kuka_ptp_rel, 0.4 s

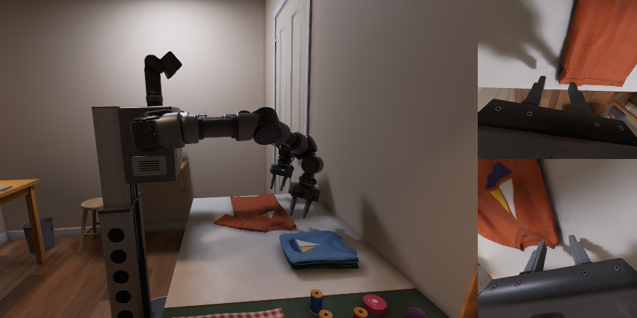R joints 95 1 -134 50 -67 44 -126, 599 -160 53, -27 1 -96, 96 -5 -27, 44. L joints 94 1 -142 43 -67 50 -140, 617 213 53, -28 1 -96, -96 5 28, 45. Torso joints 718. Base. Camera 240 -1125 468, 13 98 -18, 99 -13 -2

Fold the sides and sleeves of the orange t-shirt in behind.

R: PTP_REL {A1 0.27, A2 0.18, A3 0.28, A4 0.47, A5 -0.15, A6 -0.18, A7 0.14}
L: PTP_REL {A1 0.27, A2 0.05, A3 0.09, A4 0.24, A5 -0.14, A6 0.00, A7 0.01}
